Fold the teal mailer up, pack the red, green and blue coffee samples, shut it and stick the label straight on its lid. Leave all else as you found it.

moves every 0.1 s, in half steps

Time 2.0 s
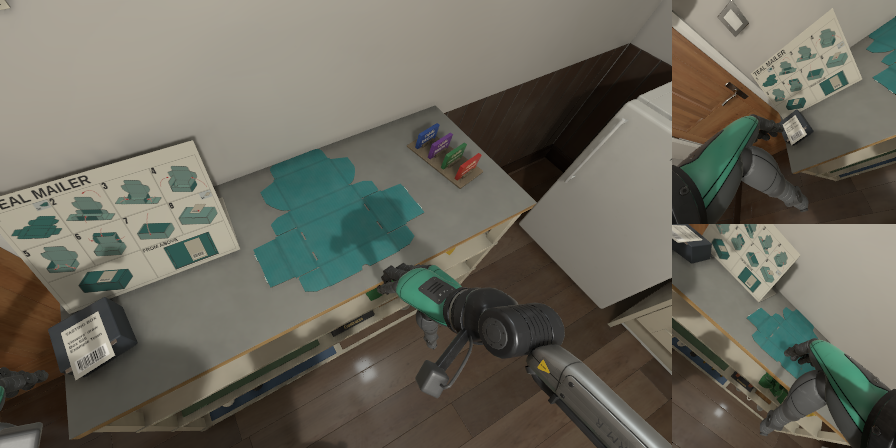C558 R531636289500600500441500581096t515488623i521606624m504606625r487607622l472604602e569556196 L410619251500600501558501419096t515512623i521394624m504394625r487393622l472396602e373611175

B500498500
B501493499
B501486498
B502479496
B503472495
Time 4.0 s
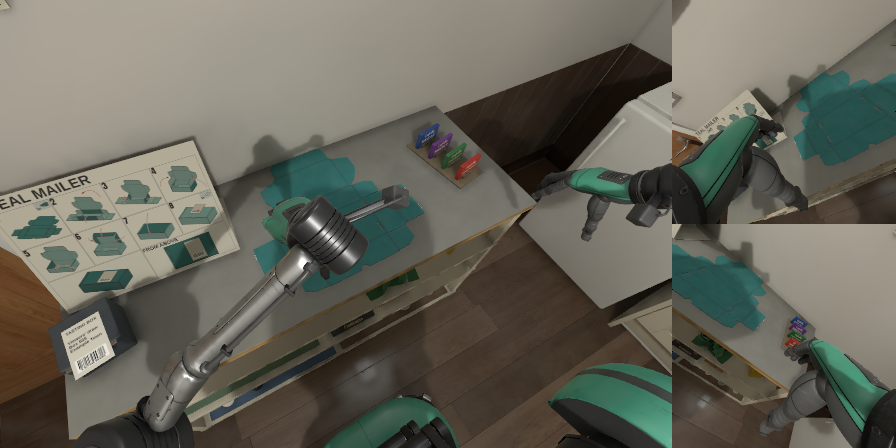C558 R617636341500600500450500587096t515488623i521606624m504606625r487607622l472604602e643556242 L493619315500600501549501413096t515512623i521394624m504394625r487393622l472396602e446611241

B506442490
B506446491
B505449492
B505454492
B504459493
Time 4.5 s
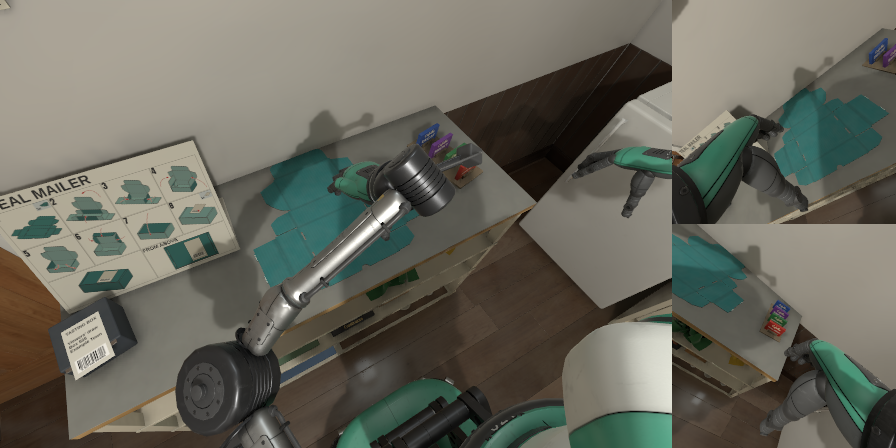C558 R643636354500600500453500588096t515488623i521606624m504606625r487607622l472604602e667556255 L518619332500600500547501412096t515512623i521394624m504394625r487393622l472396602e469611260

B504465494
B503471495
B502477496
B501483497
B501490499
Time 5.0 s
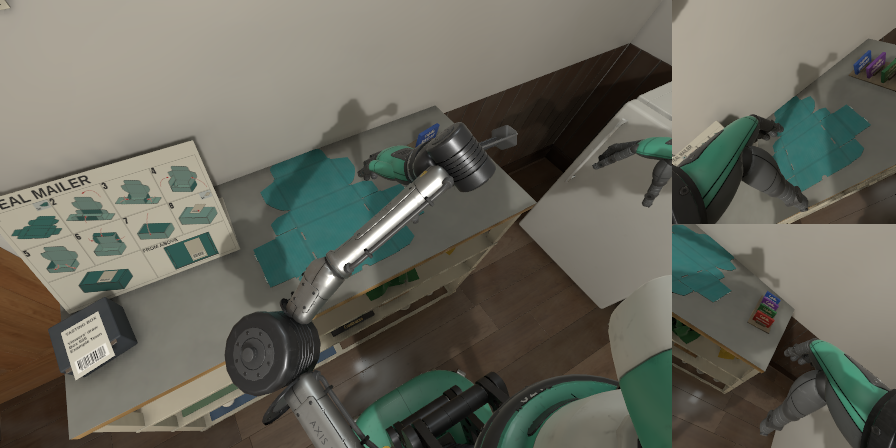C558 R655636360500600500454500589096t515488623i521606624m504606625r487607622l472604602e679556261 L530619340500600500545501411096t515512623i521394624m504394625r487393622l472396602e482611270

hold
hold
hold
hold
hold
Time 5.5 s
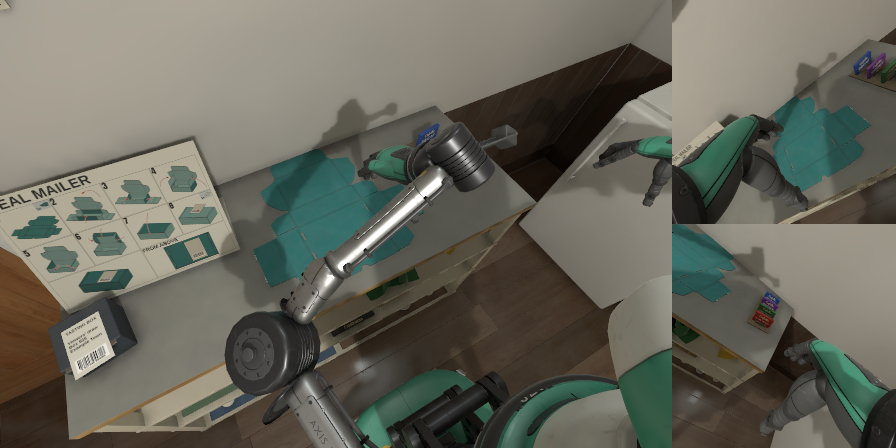C558 R655636360500600500454500589096t515488623i521606624m504606625r487607622l472604602e679556262 L530619340500600501546501411096t515512623i521394624m504394625r487393622l472396602e482611270

hold
Rt509505502i500504498m500501500
Rt540530500i501512494m500511498r500505499l500501499
Rt559560485i504528483m500526493r498515494l497504497
Rt548584465i505536474m500535486r497524488l493512491
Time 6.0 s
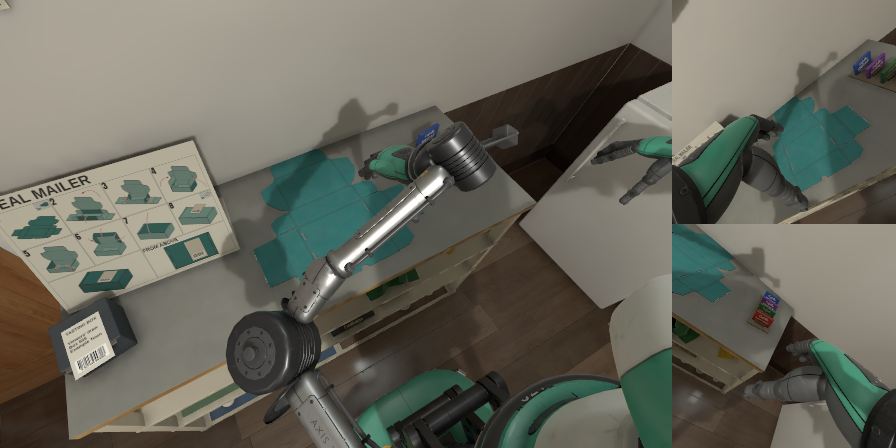C558 R655636360500600500454500589082t566527618i523622616m504625622r486617618l471604602e680556262 L530619340500600501546501411096t515512623i521394624m504394625r487393622l472396602e482611270

Rt506587453i505529476m500530483r496526484l489518485
Rt482561464i502513487m501518488l491516485
Rt484528482m501511490l494510488
Rt489508497i501499500m500502498l498503496
Rt494497507i502495505m500466519r500485510l499500500
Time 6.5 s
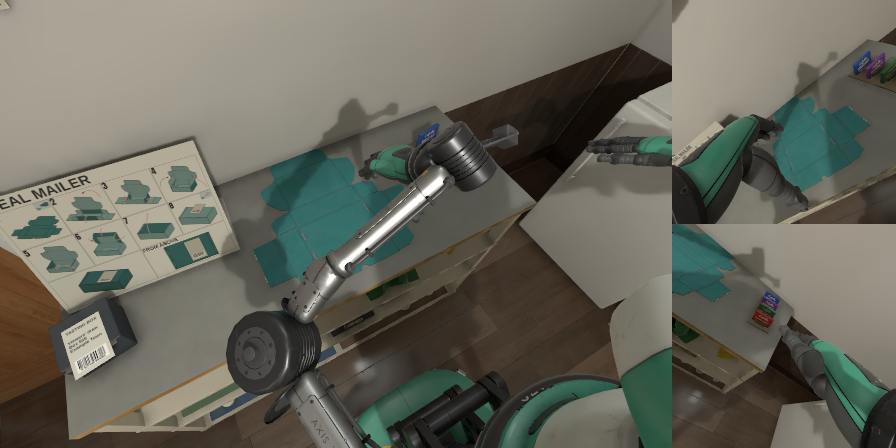C558 R655636360500600500454500589029t560601577i526639603m504650606r483638605l461621587e680556262 L530619340500600501545501411096t515512623i521394624m504394625r487393622l472396602e482611270

Rt489489514i503485512m500411512r503435515l504468517
Rt483483515i502476516m501395469r506403482l513428506
Rt477482511m501428440r507419449l516420472
Rt484487507i501490505r504463445l510449454
Rt492494502i501498500r501494470l505486463
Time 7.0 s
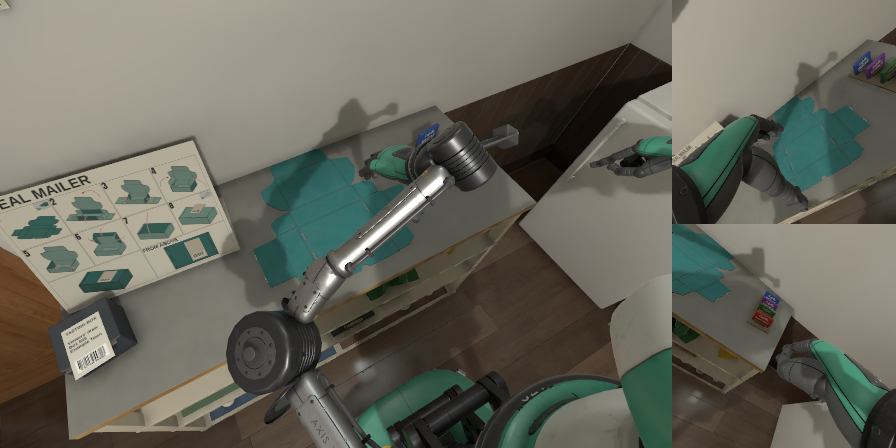C558 R655636360500600500454500589000t534580595i529610623m505540568r490536567l476536565e680556262 L530619340500600501545501411096t515512623i521394624m504394625r487393622l472396602e482611270

Ri500501499m500500494l503501484
Rt500499500i500500499m500501497r500501494
Rt500498499i500503498l501500497 L497500502
Ri501503498 L490500513502504496500e500514500
Rt499499499 L474500531504506492500e503532500
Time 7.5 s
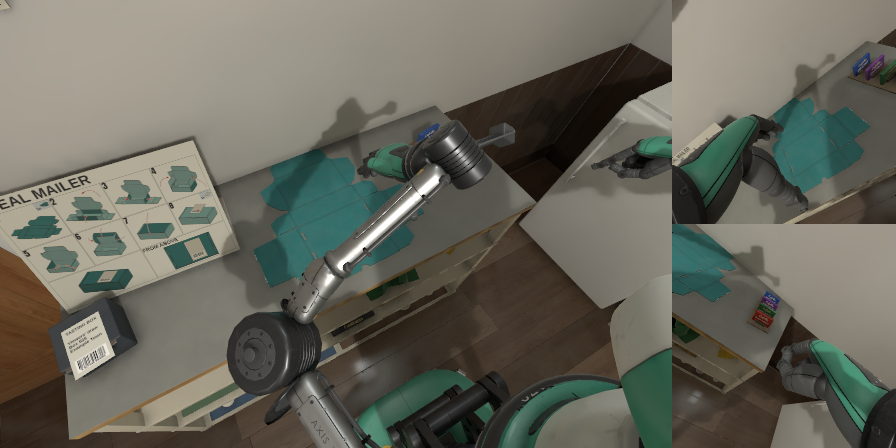C558 R655636360500600500454500589000t533578594i528606624m505541564r490537559l478537555e680556262 L529619342502600501544500410096t515512623i521394624m504394625r487393622l472396602e482612270

Rt499500500 L450506550505508491500e506554498
Ri500504498 L422518562507510489500e508570494
L390542567505508491500e510586487
L358574562504506492500e512596480
L334608548499502496500e516600469
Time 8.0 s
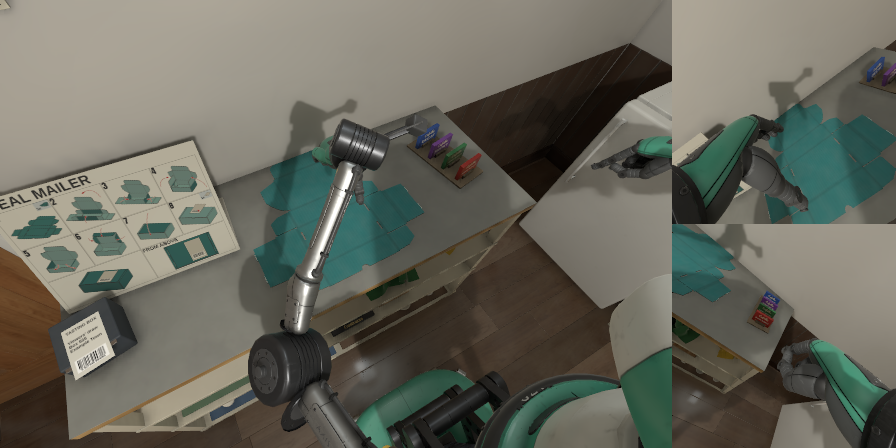C558 R655636360500600500454500589000t533578594i528606624m505541564r490537559l478537555e680556262 L504629357510599504538500407096t515512623i521394624m504394625r487393622l472396602e485629268

L321644523494498502500e518598462
L327668495488496507500e520592458
L345676470483498508500e520582458
L377660455483498508500e520566461
L411626453485500507500e515548468
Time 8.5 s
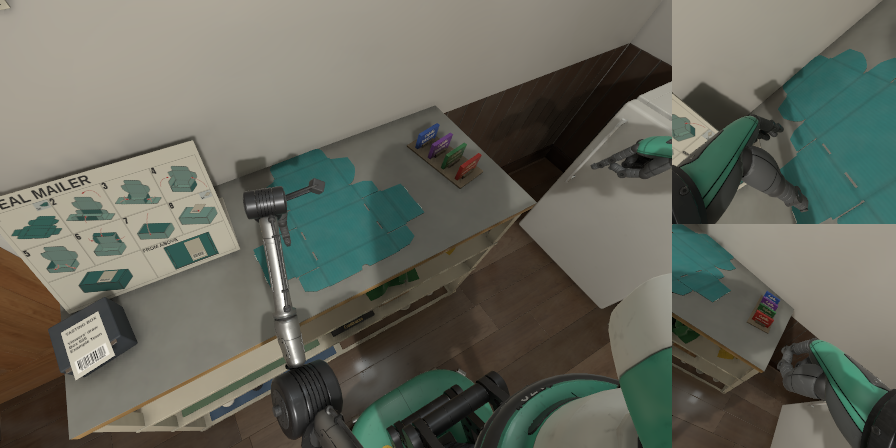C558 R655636360500600500454500589000t533578594i528606624m505541564r490537559l478537555e680556262 L466668352507599492539490409096t515512623i521394624m504394625r487393622l472396602e490650259

L447580466489500506500e509530480
L476538483e505514491
hold
hold
hold
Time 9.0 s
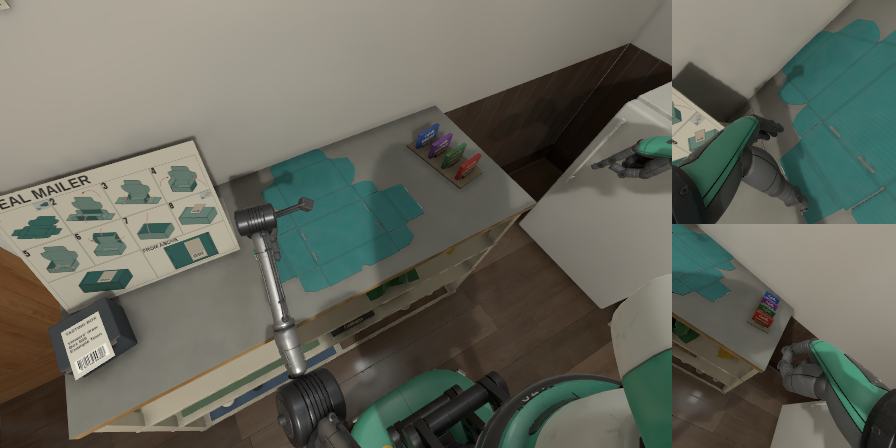C558 R655636360500600500454500589000t533578594i528606624m505541564r490537559l478537555e680556262 L461676349505599489540488409096t515512623i521394624m504394625r487393622l472396602e491654256

hold
hold
R495500504501498502500
R490500510504496502500
R481500518507494505500
R474500526511490507500
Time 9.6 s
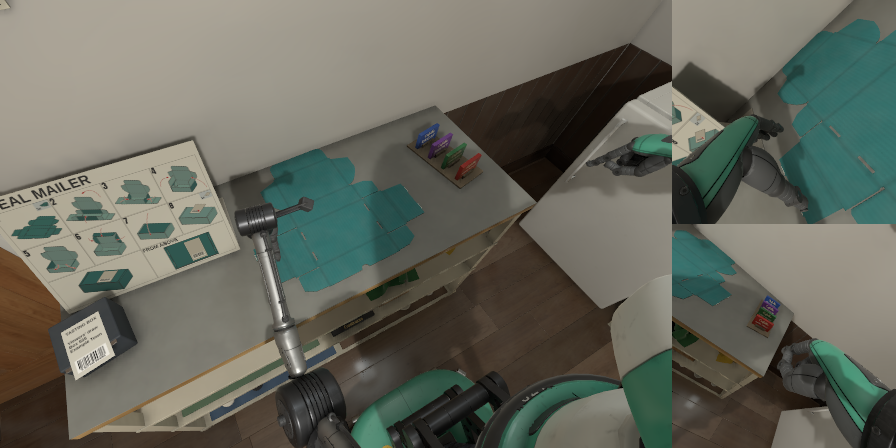C558 R652636362497600503451496587000t533578594i528606624m505541564r490537559l478537555e681557263 L461675349505599489540488409096t515512623i521394624m504394625r487393622l472396602e491654256

R465500533514488512500e520522522
R457498539518486513500e522526528
R449498546521486514500e525534534
R442494552525484516500e531544539
R435492557528484519500e531550545
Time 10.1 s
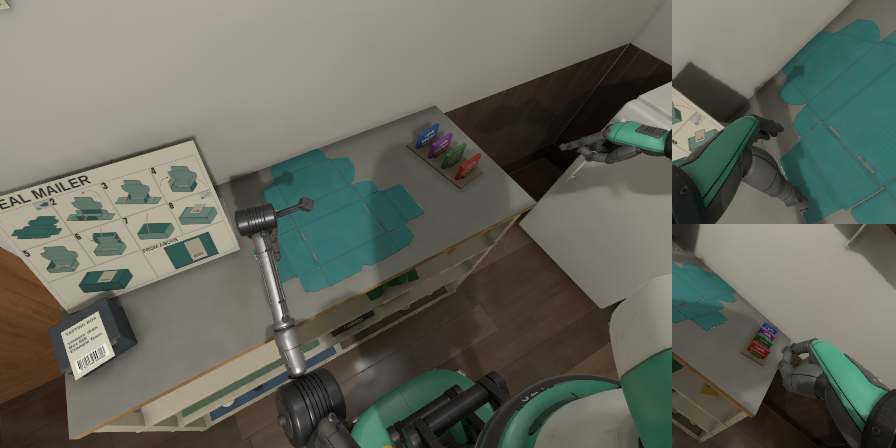C558 R639635374484597519442475578000t533578594i528606624m505541564r490537559l478537554e687565271 L461675349505599489540488409096t515512623i521394624m504394625r487393622l472396602e491654257

R431488561531486519500
R428486563532488521500
R423480564533492522500e525572557
R422476565534496524500e519576562
R423476564534498524500e513582564
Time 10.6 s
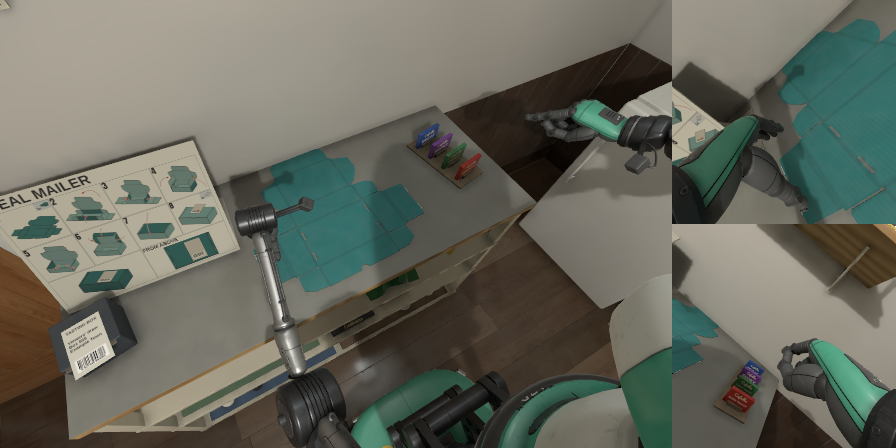C558 R620630391465584542444445562000t533578594i528606624m505541564r490537559l478537554e693580285 L461675349505599489540488409096t515512623i521394624m504394625r487393622l472396602e491654257

R424474566533502525500
R426478564529508523500
R426480562525512521500
R428484557519514521500
R430492553513516520500e468608566
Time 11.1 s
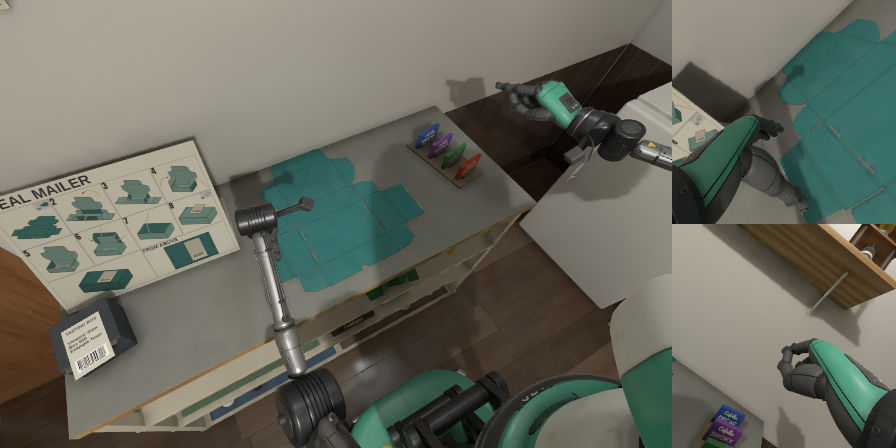C558 R601625407455565561462424553000t533578594i528606624m505541564r490537559l478537554e691603302 L461675349505599489540488409096t515512623i521394624m504394625r487393622l472396602e491654257

R432500549508520517500e454608565
R421502542503518513500e442606562
R425518534495518509500e434598555
R426528526488516507500e426590549
R423534518484512502500e418586542
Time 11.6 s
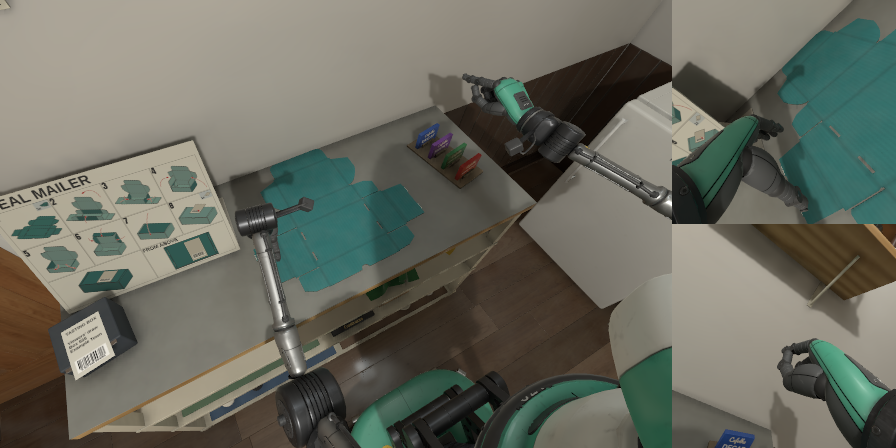C558 R583629416459564564477424561000t533578594i528606624m505541564r490537559l478537554e677628316 L461676349505599489540488409096t515512623i521394624m504394625r487393622l472396602e491654257

R421538510479508499500e412580534
R420546500475506494500e407572528
R420548492474502490500e405564522
R424552489474498487500e404556515
R433556487473496483500e407550508
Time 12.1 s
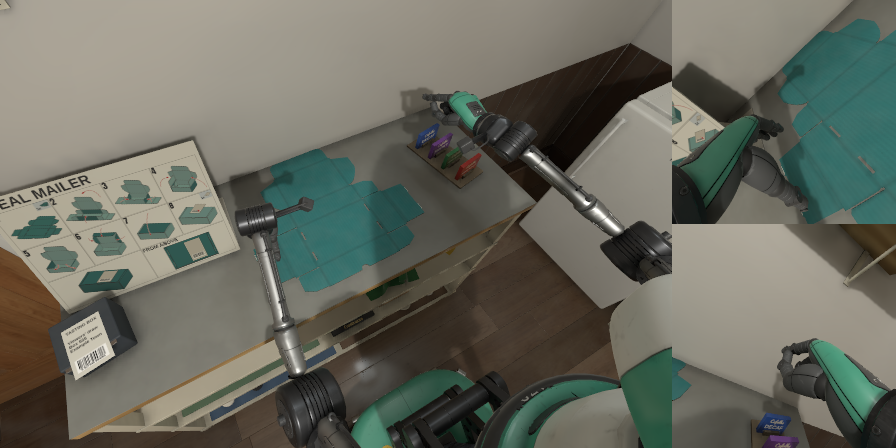C558 R563642414465580549472441576000t533578594i528606624m505541564r490537559l478537554e654645323 L461675349505599489540488409096t515512623i521394624m504394625r487393622l472396602e491654257

R443562487472496481500e408542504
R452568485471496477500e412536499
R462570482470494475500e417528495
R470572478472494474500e424522492
R477572475472492474500e430518489
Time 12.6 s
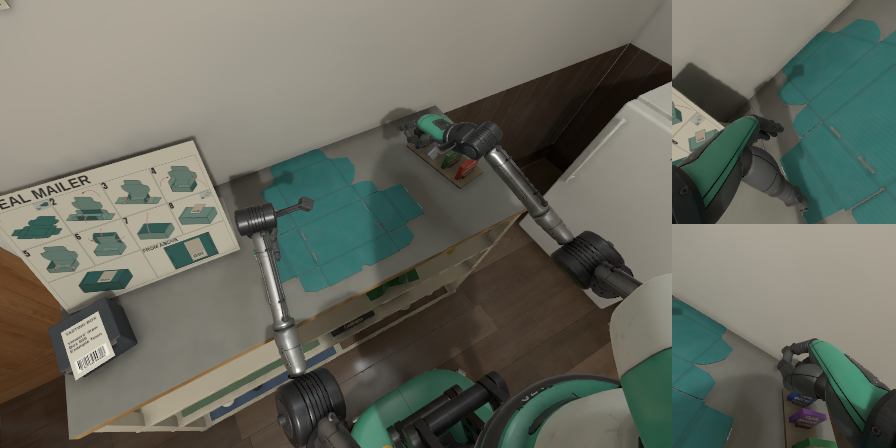C558 R553660408482595525459469586000t533578594i528606624m505541564r490537559l478537554e632654322 L461675349505599489540488409096t515512623i521394624m504394625r487393622l472396602e491654257

R480570472473490476500e437516489
R481562469474488477500e444512488
R482554468477490480500e453508489
R486544470480490485500e461504490
R490534475484492490500e471504490
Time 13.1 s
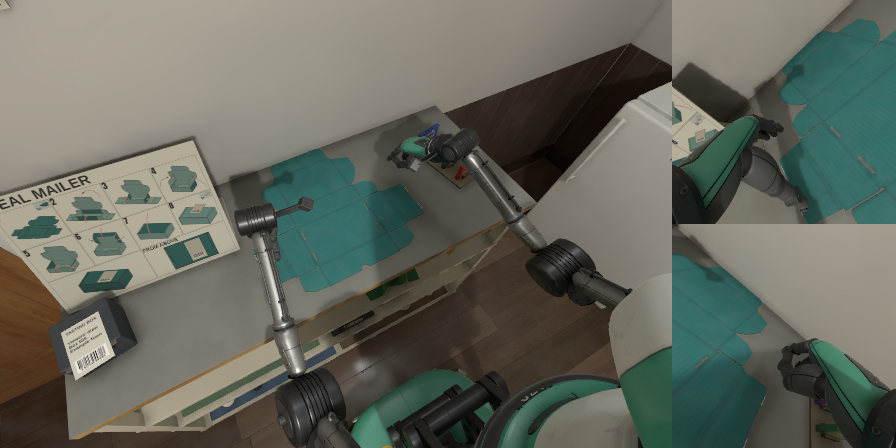C558 R549675400497600504447495585000t533578594i528606624m505541564r490537559l478537554e619657319 L461675349505599489540488409096t515512623i521394624m504394625r487393622l472396602e491654257

R493524482488494492500e479502493
R496514488493496495500e488502497
hold
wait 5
R499498498
hold
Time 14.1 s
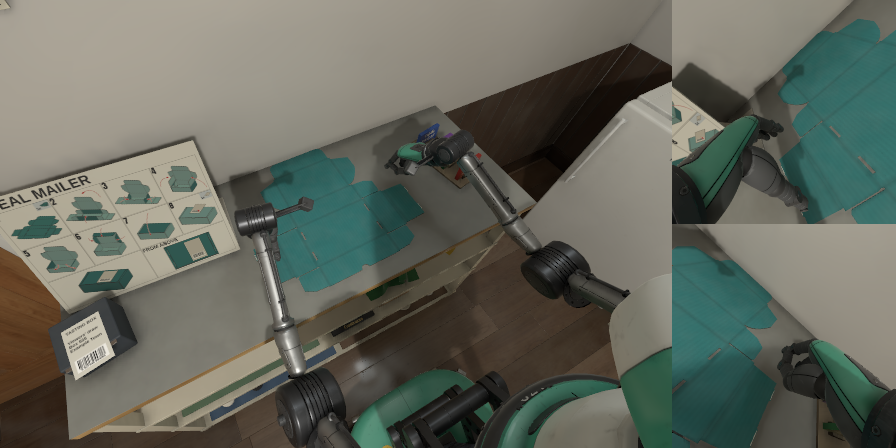C558 R549677398500600500445500584000t533578594i528606624m505541564r490537559l478537554e616657318 L461675349505599489540488409096t515512623i521394624m504394625r487393622l472396602e491654257

hold
hold
R500532497 L500530497
R501560494 L500560497
R501570492 L499568496
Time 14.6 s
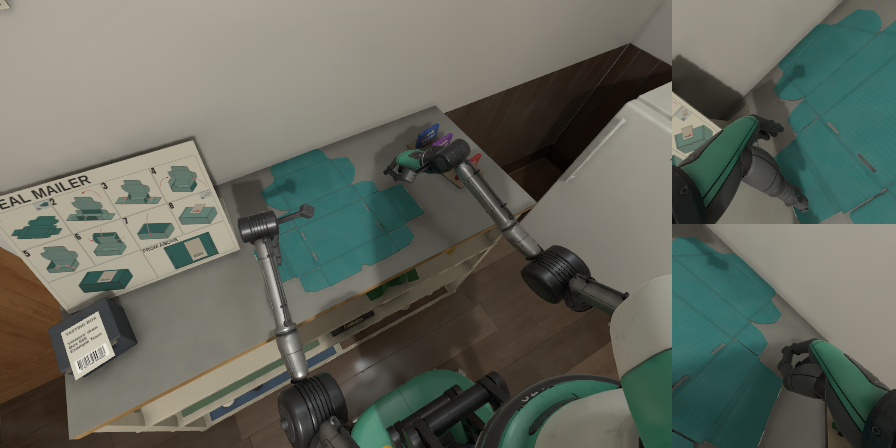C558 R549685397500600500445500583000t533578594i528606624m505541564r490537559l478537554e616659317 L461683349505599489539488409096t515512623i521394624m504394625r487393622l472396602e492656255

R501552494500498500500 L500550497
R502540496 L502536496
R503530498 L502530496
R503520498 L500516497
hold
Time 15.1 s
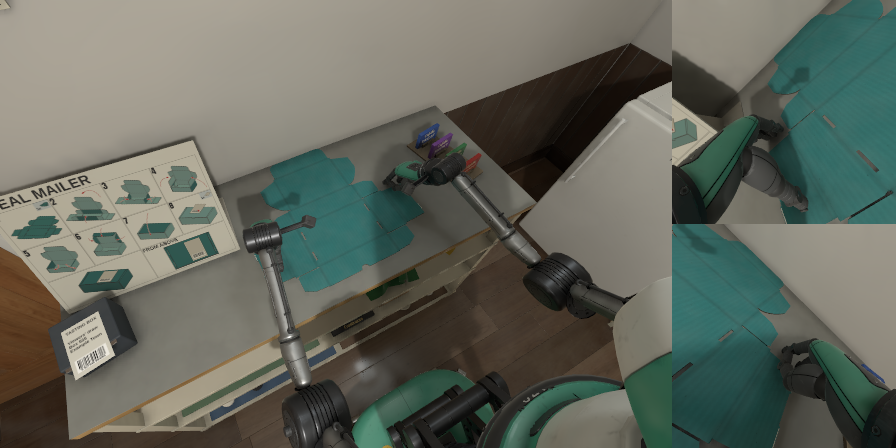C558 R549693396500600500444500583000t533578594i528606624m505541564r490537559l478537554e618662314 L461689348504599491540490409096t515512623i521394624m504394625r487393622l472396602e493659253

L500514497
Ri501503498
R498500501i501504497
Ri501504497 Lm500499501
Ri501505496
R497502502 Lm500499502
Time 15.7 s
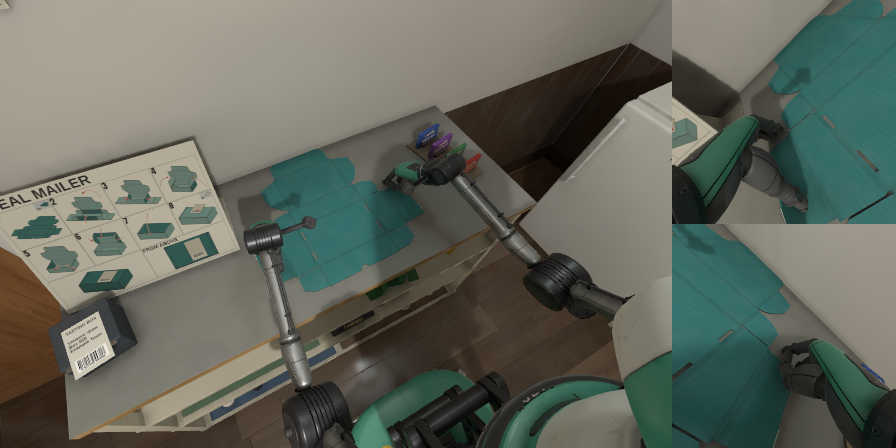C558 R549693396500600500444500583000t533578594i529608623m505541564r490537559l478537554e618662314 L461689348504600491540491409096t515512623i521394624m504394625r487393622l472396602e493659252

Ri500504497
Ri500501499
R497500502i500499501
hold
hold
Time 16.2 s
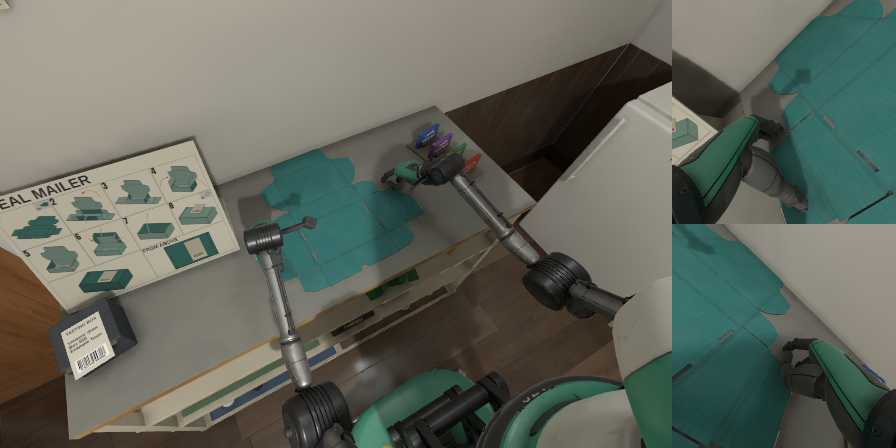C558 R549693396500600500444500583000t533578594i529610621m505541564r490537559l478537554e617662314 L461689348503600492540491409096t515512623i521394624m504394626r487393622l472396602e493659252

R498506501 L499510498
R500510497 L502508496m501498500
R509510480 L509506480
R520504461 L518508462
R527504448499502498500 L525506452
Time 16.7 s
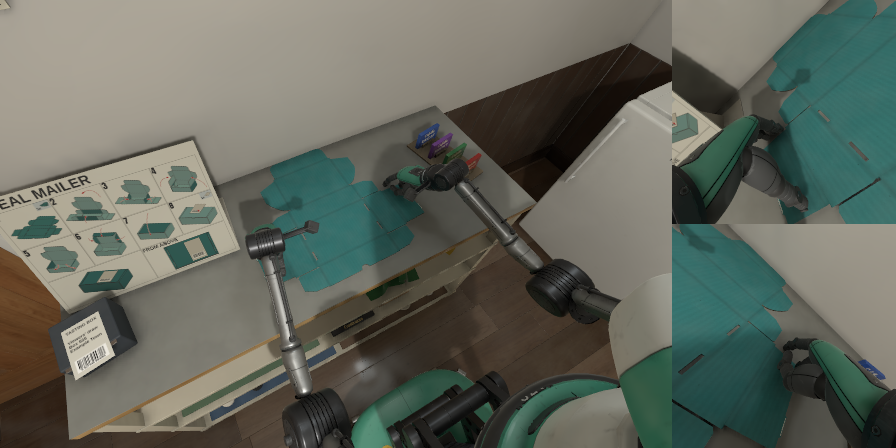C558 R551694391499600501444499583000t533578594i529612621m505541564r490537559l478537554e620665311 L463689344504600491540490409096t515512623i521394624m504388624r487393622l472396602e493662249

R529502443 L527506448m500506501
R527502445i499497501 L527506448m500507501
R529504446 L526506446m500507501
R527504448i499496501 L527504448496502498500m500507501
R529504446 L526504449
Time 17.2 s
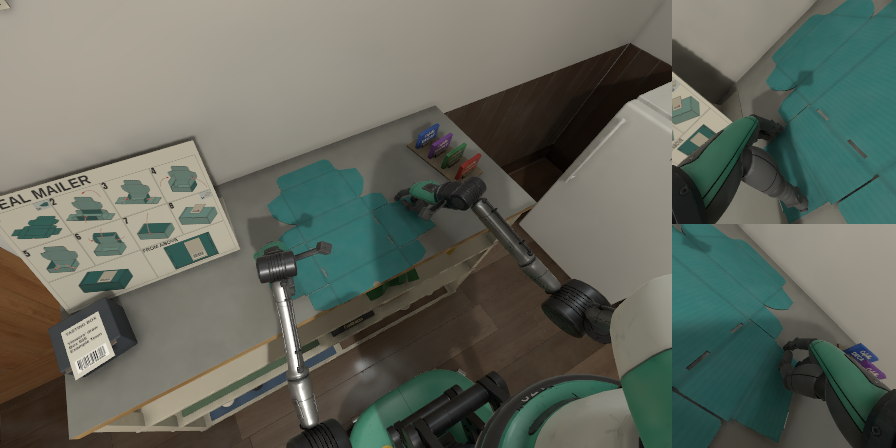C558 R558694378499600501445499584000t533578594i528611621m505541564r490537559l478537554e629671302 L470689332504600491539490408096t515512623i521394624m504393625r487393622l472396602e495668238

R527502445 L526504449m500506502
R527502445 L526504449
R527504445499502498500i500497501 L527504448496502498500i500501500
R527504448i500496501 L526506449
R526504449 L524506453m499505501
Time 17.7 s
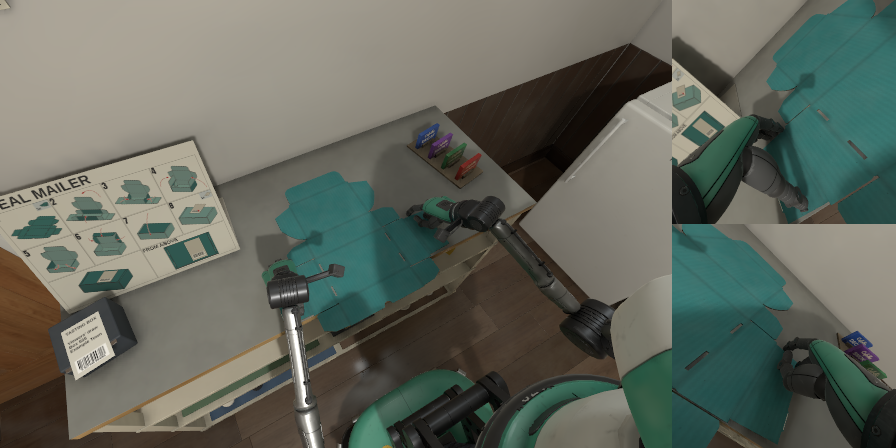C558 R565694365499600501446499584000t533578594i528610621m505541564r490537559l478537554e638675293 L476689320503600491538490408096t515512623i521395624m504394626r487393622l472396602e497673227

R522502457i500496502 L520506458
R514502473i500495502 L514506473
Ri500496502
Ri501497501 L502506496
R500504500i500498501
Lm501504500
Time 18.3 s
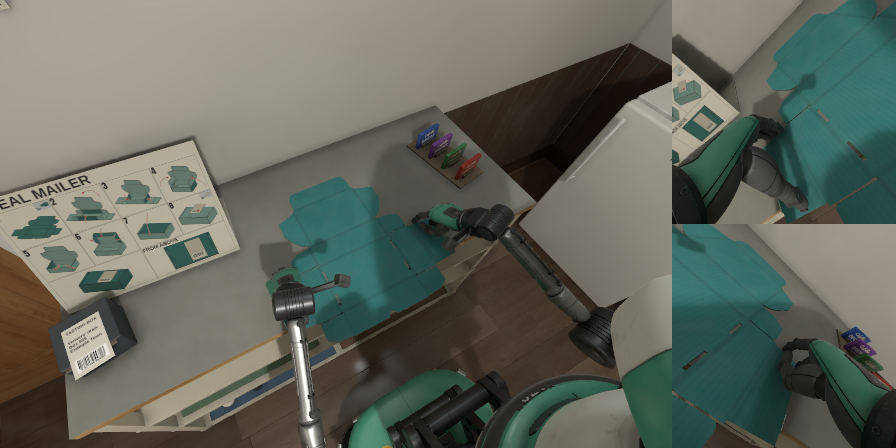C558 R568694360499600501446499584000t533578594i529608622m505541564r490537559l478537554e642676289 L479689315504600491538490408096t515512623i521395624m503394625r487393622l472396602e498674222

R498494510 L506492501496502498500t500495501i500510501m501507500r500506500l500504502
R491476527i500499501 L512470506498504497500t500489501i500516501m501512500r500511500l500508504
R484472554501492502500 L533458512503512500500t500488501i500515501m500512500r500512500l500508504
R476484576507482509500i500502499 L562468514510522502500t500487500i500506500m500512500r500512500
R477502580510474515500 L584486512514530504500t500492500m500505500r500510500l501506503
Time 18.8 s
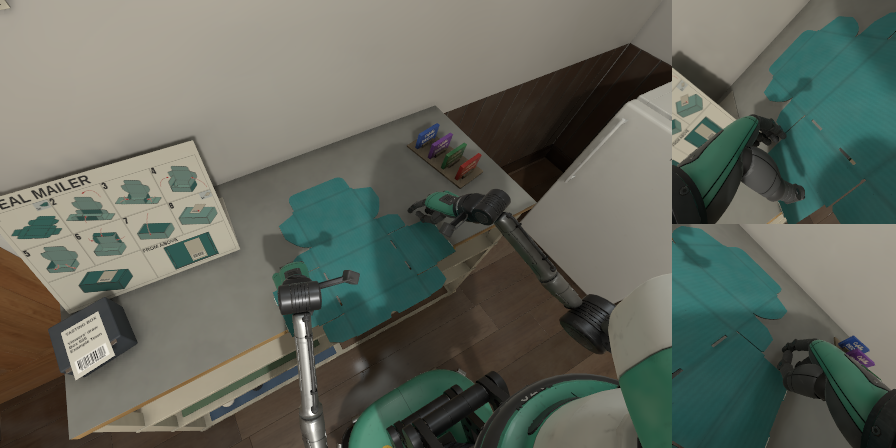C558 R565690370497600502442497581000t533578594i529608622m505541564r490537559l478537554e639674296 L485683317502600492531492405075t515499624i521411625m504408625r488407622l472404606e498674224

R481510569512470518500 L591494512512534503500t500490501i500508500m500502500r500507500l501508503
R485512558515468519500 L591498512510536500500t500497500i500503500m500502500r500501500
R486514552515468519500 L588500511506536495500t500493500i500503500r500502500l500504501
R485512548515468519500 L583504508503534488500t501482498i500507500m500507499r500501500
R487512544513468520500 L576508508501532482500t500501500i500501500m500501500
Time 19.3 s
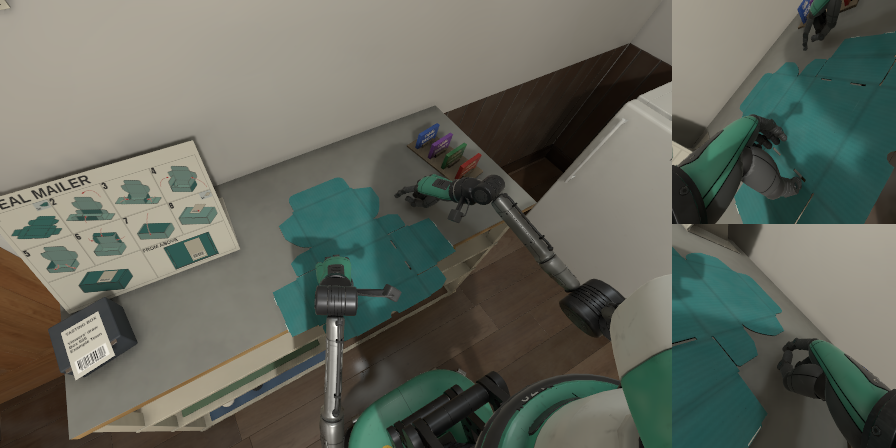C558 R559693385481598509424479561000t533578594i529609622m505541564r490537559l478537554e639670303 L507683320503600499501499400056t515486624i521416625m504413625r488413622l473412609e502676223

R487512541513468520500 L566512506498528478500i500498500m500501500
R487512541513468520500 L555514505497524480500
R484512538515468519500 L538518503496518485500i500498500
R482512538515468519500 L520520502498510491500
R482510532514470517500 L507524499
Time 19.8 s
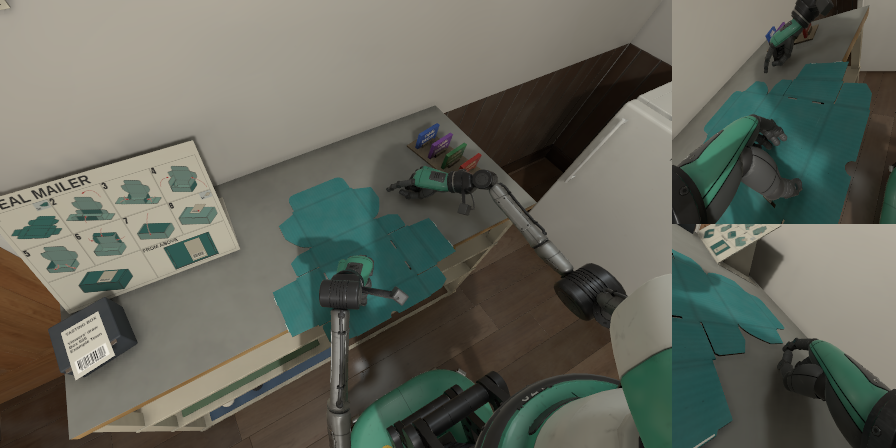C558 R554696395461591512415460535000t533578594i529609622m505541564r490537559l478537554e635665310 L520687322516599495482498402062t515492625i521415625m504414625r488414622l473412609e505676225

R486508527511476514500 L502526499
R490504516507484509500 L500522497505500503500
R493502508504492505500 L502514496516500507500
L502512490526500513500
L504512489531500516500
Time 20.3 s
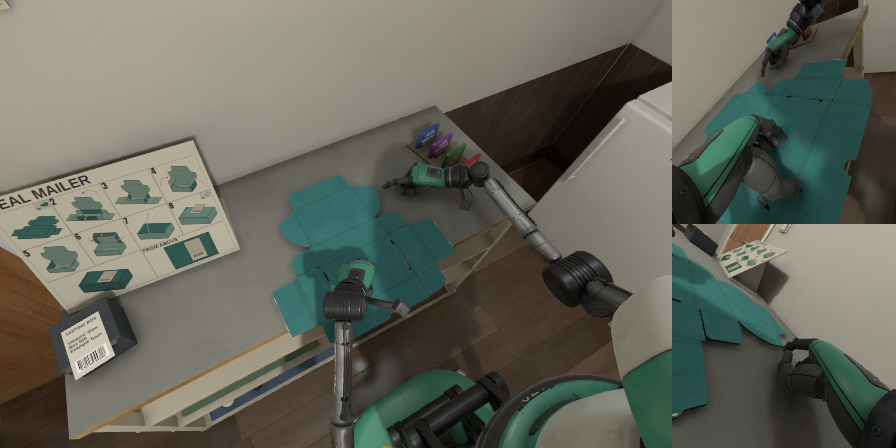C558 R551697398453587512415451521000t533578594i529609622m505541564r490537559l478537554e629662315 L521690322512599506482508402062t515492625i521415625m504415624r488414622l473412609e506678218

L504512489533500519500m499499501
L504514489535500518500m499499501
R486502496500498500500 L502514490534500517500
R462502487500492500500 L502516493528500513500m500498501
R440502479500488500500 L500514497519500511500
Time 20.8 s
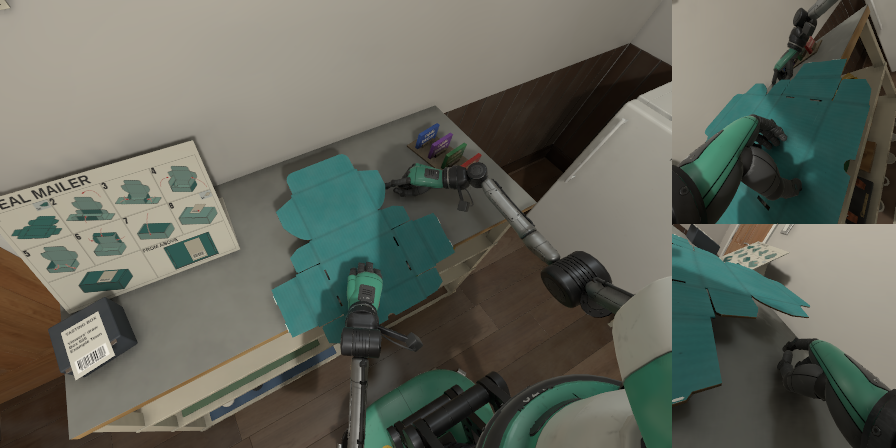C558 R548697397452587511415451519000t533578594i529609622m505541564r490537559l478537554e627662315 L521690320497594534478533408062t515492624i521415625m504415625r488414622l473412609e510678202

R433502477500486500500 L499512498509500505500m500498501
R432506475500486500500
R436504477500486500500
R449500482501488502500 L495510504492500496500
R472492494501494504500 L495508507483500491500m500498501
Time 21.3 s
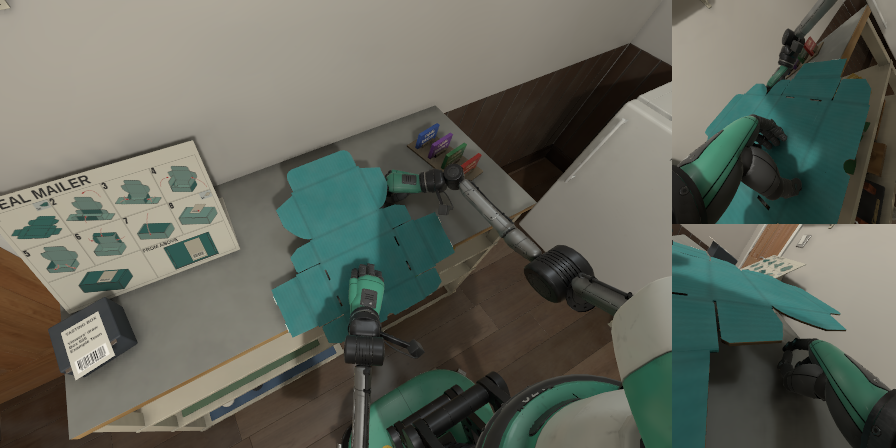C558 R533697390451587505413451509000t533578594i529609622m505541564r490537559l478537554e617659317 L521690320495593537478536409061t515491624i521415625m504414625r488414622l473412609e511677200

R491488502500496510500 L495506509473500486500t500502500
R498484507500498513500 L493506511466500483500e492506563
R497482505500498513500 L493508511462500482500e492502570
R495482504502498512500 L493508511459498481500m500498502
R497484502502498512500i500501500 L493510508461500483500
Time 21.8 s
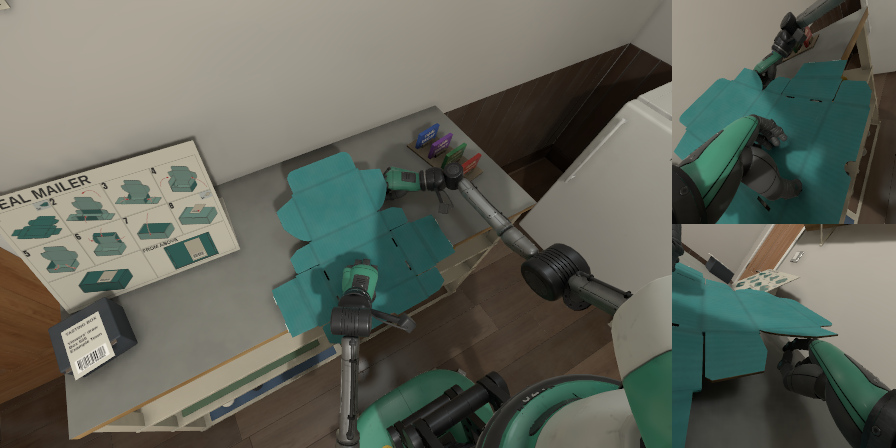C558 R531693391443582505418443506000t533578594i529609622m505541564r490537559l478537554e616658317 L521690321509599513481514403062t515493624i521415625m504416624r488414622l473412609e508678215

R497490502499498508500 L495512507465500485500t500499500m500497502
R497492502499498506500 L495514504473500488500m500496502
Ri500501499
Ri500502499
R500498500i500502499 Lm500495503
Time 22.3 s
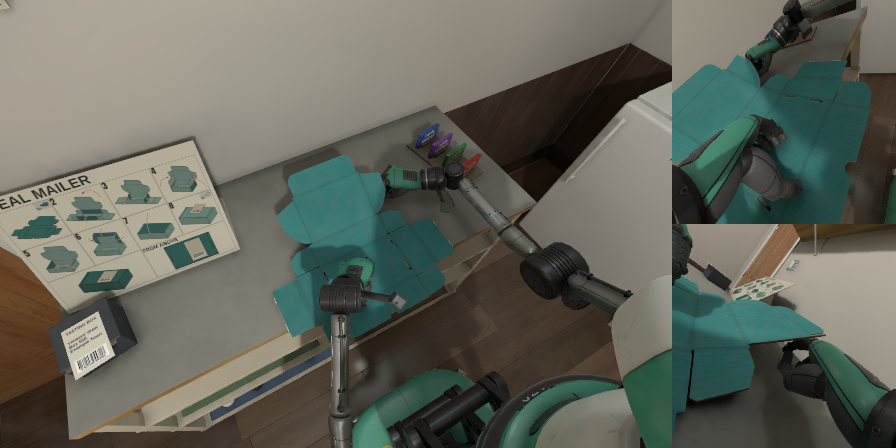C558 R530692391439579504421439506000t533578594i528609622m505541564r490537559l478537554e615657318 L520689322516599498482501402062t515492624i521415625m504416625r488414621l473412609e506677223

hold
R500498500500498500500 Lm499494503r499500500
R500488497501494504500 L497516500494510499500
R501474492501488507500i501501499 L494516502494522499500
R504464486501484507500 L491516505494532502500m499493502
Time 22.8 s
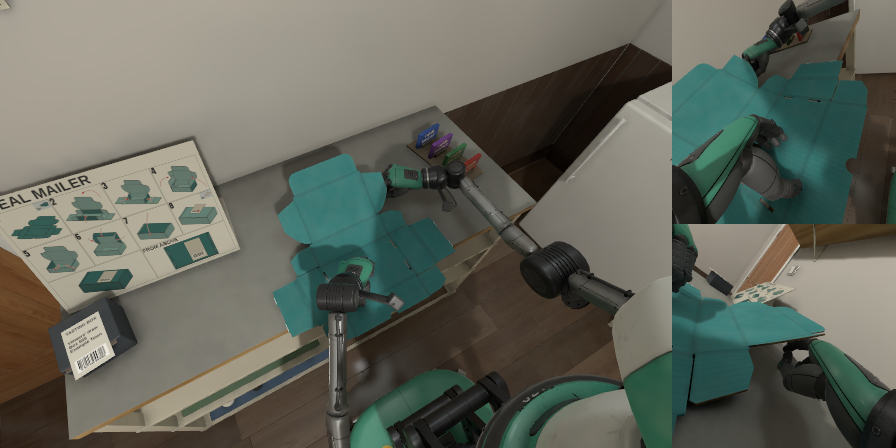C558 R531689390437577502423437502000t533578594i528609622m505541564r490537559l478537554e615657318 L520689322516599498475502403061t515492624i521415625m504417625r487414621l473412609e504676224

R506458482499480506500 L491518505495538504500
R511454478500480500500 L489516506497540505500m499490502r501500500
R514452476499482496500 L491514507499540506500m499488502
R516456472501484492500 L491514507502538509500
R518460468501484492500 L493514508506536513500m499486503
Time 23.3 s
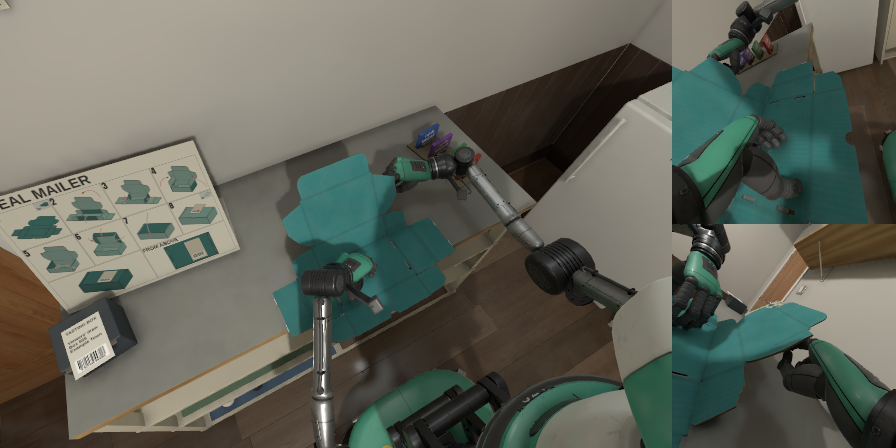C558 R534678384438578492423437490000t533578594i529610621m505541564r490537559l478537554e618656320 L518690324509599495445501417060t515492624i521415625m504420625r488414621l473412609e498673230

R521464465501484492500 L495514507512532518500m499484502
R521466463500486490500 L498514504516528520500m499483502
R523470461500486490500i501501500 L498514501520524522500
R523474458501486492500 L497514500523522522500
R522480457502486493500 L499516498526518523500t496499500
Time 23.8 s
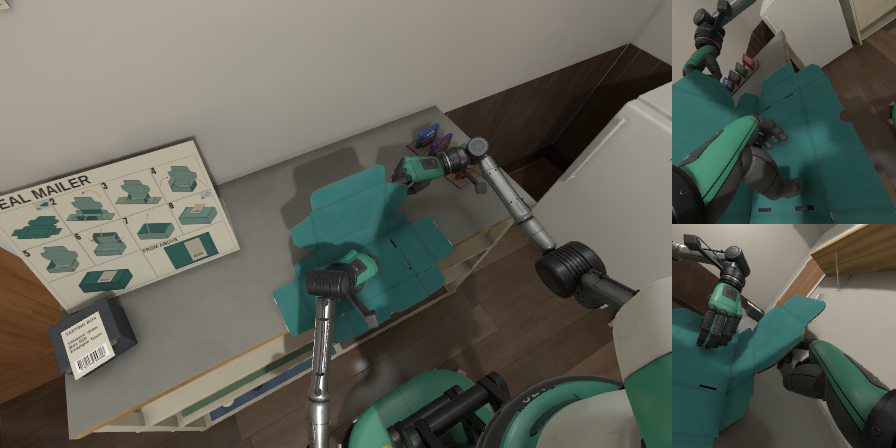C558 R540670374445583486420444479000t533578594i529611621m505541564r490537559l478537554e625658319 L517690325493599512427503432066t518492624i521414625m503409626r488414621l473412609e495671228

R523488456502488493500 L499518498527516524500t496498500i500501500m500494500
R524494453501492494500 L499520498529512523500t497492500i500504500m501505499e504510453
R524500453 L496522498532510523500t498481499i500509500m501511499e507510448
R524504450499498498500i500499500 L496522498533508522500t499469495i500515499m501514498
R522510451t501500500 L494524499533508522500
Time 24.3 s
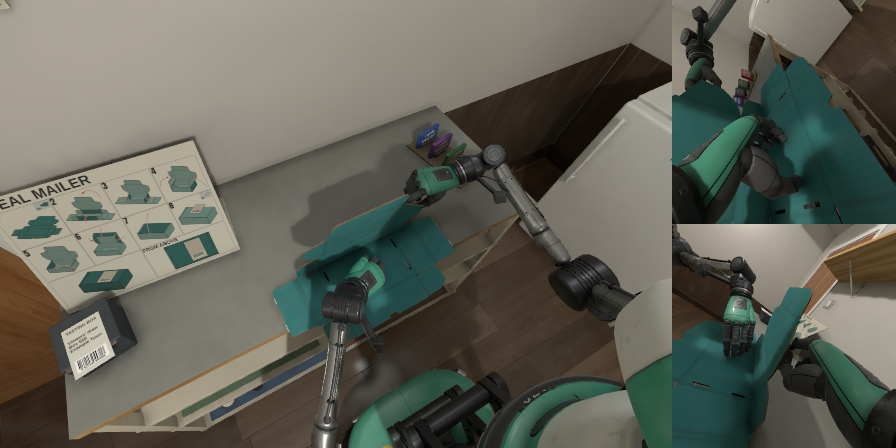C558 R547668362449585484419447474000t532578595i529611621m505541564r490537559l478537554e633664313 L517690325476589538420504440050t515480624i520418625m504414625r488414621l473412609e495673217

R522516451500498500500 L496522498532508521500t501490498i501508500m500507499
R525520452 L493520495533508522500t499519503i501498501m500502501r500505500l500505500
R524524453i500499501 L493520495533506522500t498527504i502491501m500496501r499500500l500499500
R521526455 L493520495530506522500t499524503i502490501r500499500l500499500
R518528462 L496518498525504518500t502519501i503489500l500497500
